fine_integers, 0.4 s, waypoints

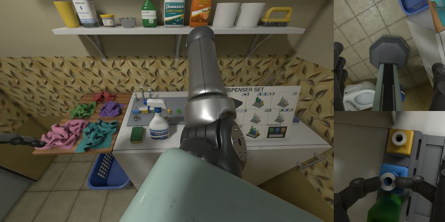R 151 -808 981, -44 22 -87, 69 71 -16, 17, tips 0 -20 129, 23 84 143, 0 15 130, -23 84 143. L 485 29 1132, 0 0 -100, 0 -100 0, 126, tips 0 76 145, 23 -74 147, 0 -74 147, -23 -74 147. Base. Head -61 42. Camera 95 -76 1406, 36 -64 -68, -87 -49 0
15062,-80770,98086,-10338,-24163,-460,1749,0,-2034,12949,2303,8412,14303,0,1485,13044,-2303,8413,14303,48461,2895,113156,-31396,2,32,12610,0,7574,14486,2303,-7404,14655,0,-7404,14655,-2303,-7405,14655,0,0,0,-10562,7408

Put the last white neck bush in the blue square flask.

15352,-80547,98031,-10338,-24163,-463,268,0,-1498,12647,2303,8889,13973,0,755,12688,-2303,8889,13973,48477,2884,113157,-31400,1,14,12610,0,7574,14486,2303,-7404,14655,0,-7404,14655,-2303,-7405,14655,-5,5,-3,-10557,7406
